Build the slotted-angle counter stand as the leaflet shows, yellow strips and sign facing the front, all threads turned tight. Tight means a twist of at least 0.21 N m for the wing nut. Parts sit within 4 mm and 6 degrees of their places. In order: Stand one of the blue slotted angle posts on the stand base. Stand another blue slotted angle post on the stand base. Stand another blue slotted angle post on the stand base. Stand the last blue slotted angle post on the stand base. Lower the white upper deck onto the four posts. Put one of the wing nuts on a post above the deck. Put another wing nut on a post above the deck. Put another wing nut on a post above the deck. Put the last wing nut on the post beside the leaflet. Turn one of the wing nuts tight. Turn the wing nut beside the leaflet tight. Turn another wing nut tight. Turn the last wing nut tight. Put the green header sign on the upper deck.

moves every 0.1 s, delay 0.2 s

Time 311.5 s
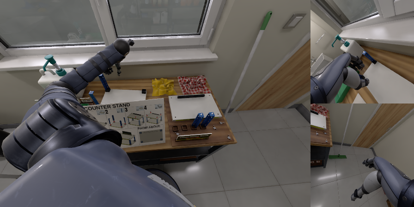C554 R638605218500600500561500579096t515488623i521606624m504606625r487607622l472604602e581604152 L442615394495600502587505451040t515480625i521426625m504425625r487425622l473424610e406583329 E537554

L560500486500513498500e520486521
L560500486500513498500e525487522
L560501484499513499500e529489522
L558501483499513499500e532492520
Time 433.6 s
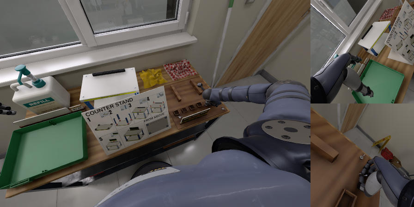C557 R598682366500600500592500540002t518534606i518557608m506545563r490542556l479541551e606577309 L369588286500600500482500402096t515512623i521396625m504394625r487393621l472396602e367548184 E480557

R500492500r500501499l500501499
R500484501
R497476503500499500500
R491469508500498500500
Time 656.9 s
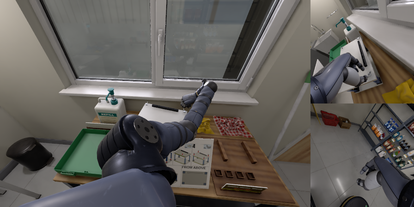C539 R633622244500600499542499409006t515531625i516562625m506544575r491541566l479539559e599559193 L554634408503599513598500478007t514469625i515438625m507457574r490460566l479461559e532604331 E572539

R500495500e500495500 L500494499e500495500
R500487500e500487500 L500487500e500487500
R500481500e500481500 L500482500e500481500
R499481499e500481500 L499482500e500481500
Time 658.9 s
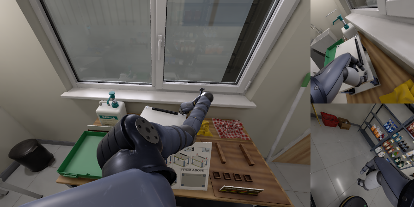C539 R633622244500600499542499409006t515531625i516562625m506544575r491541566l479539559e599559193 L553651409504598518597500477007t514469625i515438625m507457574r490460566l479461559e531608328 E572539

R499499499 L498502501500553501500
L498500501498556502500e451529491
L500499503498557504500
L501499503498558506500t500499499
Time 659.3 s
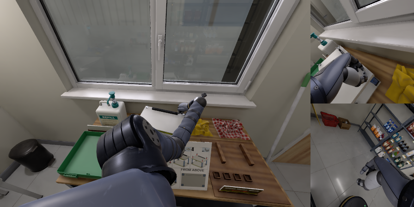C539 R633622244500600499542499409006t515531625i516562625m506544575r491541566l479539559e599559193 L553653410513599511565500424007t515469625i515438625m507457574r490460566l479461559e519621321 E572539

L502499502499558508500
L502499501500557509500t499498499
L502499500503557509500
L502500499505557509500
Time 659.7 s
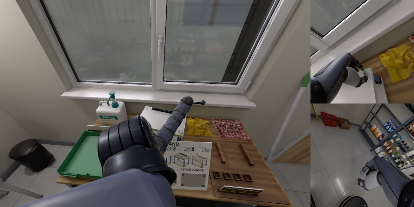C539 R633622244500600499542499409006t515531625i516562625m506544575r491541566l479539559e599559193 L553652410504600499476500403008t516470624i515438625m507457574r490460566l479461559e495625327 E572539

L501500499506557508500t500495499i501504499m500500499
L500500499507557506500t500491498i501508498m500500497r500500497l501500498
L500500499507556503500t500490497i501509497
L499500499506555501500t500492498i501507498m500500497l501500497e495477524
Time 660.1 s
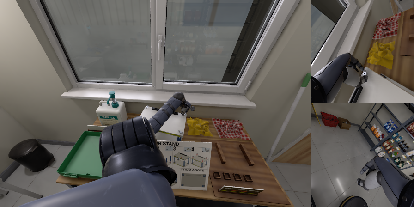C539 R633622244500600499542499409006t515531625i516562625m506544575r491541566l479539559e599559193 L554652409495600508417500445006t516469624i516439625m507457574r490460566l479461559e483620336 E572539

L498500500504555500500t499496499i500503499m500500497r500500497l501500497
L498500500502553499500t499498500i500501500m500500497
L499498501500522499500t499499500i500500501m500500497r500500497l500500498
L501497501498479500500t498500500i500499501m500500497r500499498l500499499e495513489
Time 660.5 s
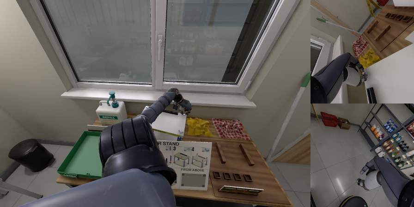C539 R633622244500600499542499409006t515531625i516562625m506544575r491541566l479539559e599559193 L554653409506598518405500532001t517466624i516442624m507456569r490460561l480461555e482607349 E572539

R500500500 L500495501496452500500t498500500m500500499r499499500e493529474
L500492501494444499500t498503501i499495501m500500503r500500504l500500503e499528473
R500500499 L501491502493442498500e507523477
L501492503492441497500i499497500r500500502l500501503e517520478
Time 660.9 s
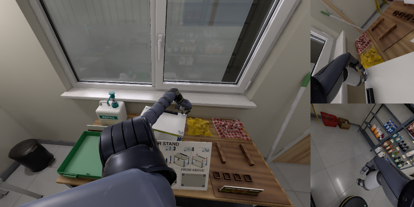C539 R633622244500600499542499409006t515531625i516562625m506544575r491541566l479539559e599559193 L554651409498599514402501482003t515466624i516441625m507456568r490459561l479460555e481615341 E572539

L499494504492441494500t500501500m499500502r500500502l500500502e525519477
L498497503493440492500m499500502r500500502l500500502e533517475
L497500501495440491500m500500502
L497500500497440491500m500500502
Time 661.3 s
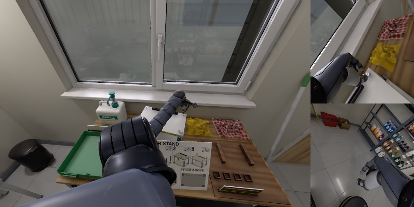C539 R633622244500600499542499409006t515531625i516562625m506544575r491541566l479539559e599559193 L553648410499600502440501420007t515469625i515438625m506456571r490460564l479461558e486621334 E572539

L499500498499440491500m500500502
L500500498501440492500
L500500498502440495500
L500500498503440497500
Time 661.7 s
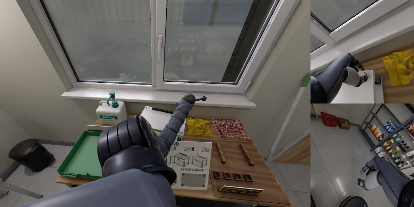C539 R633622244500600499542499409006t515531625i516562625m506544575r491541566l479539559e599559193 L553648410514599503523500403007t515469625i515438625m506457574r490460566l479461559e503625324 E572539

L502502497502443499500e546469511
L502505498500448501500
L501506499499456502500
L500507500500490501500
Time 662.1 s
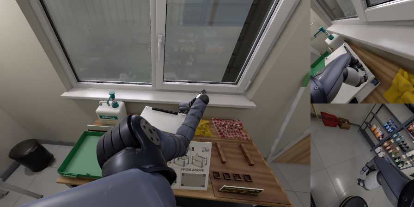C539 R633622244500600499542499409006t515531625i516562625m506544575r491541566l479539559e599559193 L553650409508598517592499460007t515469625i515438625m506456574r490460566l479461559e527613324 E572539

L499507500500528500500
L497505500500549500500
L497501501499556501500
L500500502498558504500e451526495
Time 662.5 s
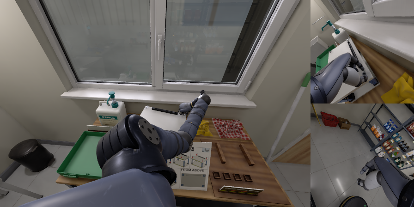C539 R632622244500600499542499409006t515531625i516562625m506544575r491541566l479539559e598559193 L553652409510598516587500450007t515469625i515437625m506456574r490460566l479461559e526614324 E572539

L502500502498559506500
L502500502498559507500
L502500502499559508500t498499499i500501500
L502500500502559509500
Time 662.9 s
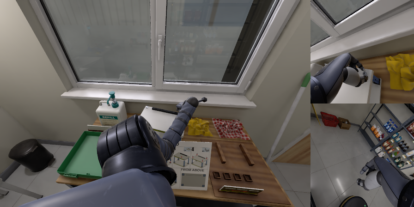C539 R633622244500600499542499409006t515531625i516562625m506544575r491541566l479539559e599559193 L553652410511599503519501402008t516469625i515437625m506456574r490460566l479461559e507625321 E572539

L502499499504559510500t498498499
L502500499506559509500
L501500499507559506500
L499500499507558504500t498498500
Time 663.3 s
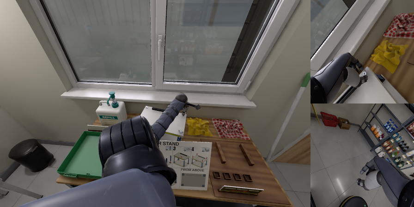C539 R633622244500600499542499409006t515531625i516562625m506544575r491541566l479539559e599559193 L554652410497600503437500422008t516469624i515437626m506456574r490460566l479461559e489623331 E572539

L498500499506557502500e489476526
R500500500 L498499500505556500500
L498499500503556499500i500502500
L499498501501536499500
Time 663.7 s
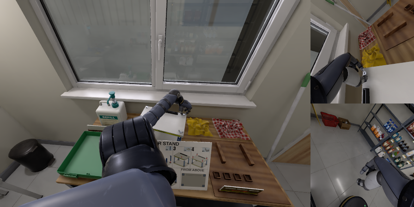C539 R633622244500600499542499409006t515531625i516562625m506544575r491541566l479539559e599559193 L554653409499599516400499496007t516469624i515437626m506456574r490460566l479461559e480614342 E572539

L500497502499494499500t497499500
L501496501497460500500i500500499e485519482
L500493500496448500500i500499500e487523478
L501491501494446499500t499500500e498520480
